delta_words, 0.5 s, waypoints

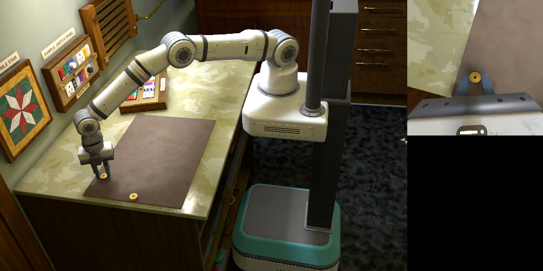R -441 911 1022, -1 100 0, 98 1 17, 25. Base. Camera 940, -6 60 80, 100 9 0

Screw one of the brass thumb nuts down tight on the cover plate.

R right 10 up 52 away 56 ccw 7 close 25 B500500500
